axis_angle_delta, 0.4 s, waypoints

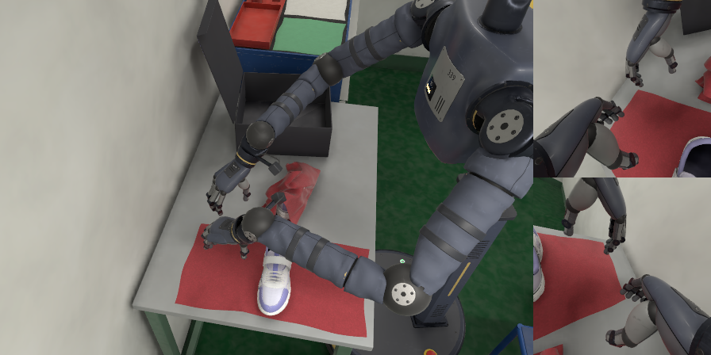R 588 -28 89, 0 0 -100, 87 50 0, 70, tips 15 5 124, 21 89 125, 4 89 125, -12 90 121, -27 89 109. L 593 130 113, 0 -1 -100, -78 63 -1, 70, tips 15 -4 125, 21 -89 126, 4 -89 125, -12 -89 122, -27 -89 109. Base. Camera 534 762 1055, -4 -67 -74, -100 5 0

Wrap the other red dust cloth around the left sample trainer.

right position: 5.5 3.8 -4.0; rotation: 0.01 -0.03 -1.00 13.9; gripper: 7.0; thumb: 0.0 0.0 0.0; index: 0.0 0.0 0.0; middle: 0.0 0.0 0.0; ring: 0.0 0.0 0.0; little: -0.1 0.3 -0.1
left position: 9.1 8.1 -6.3; rotation: 0.00 -0.04 1.00 10.8; gripper: 7.0; thumb: 0.0 0.0 0.0; index: 0.0 0.0 0.0; middle: 0.0 0.0 0.0; ring: 0.0 0.0 0.0; little: -0.1 -0.3 -0.1
base: 0.0 0.0 0.0
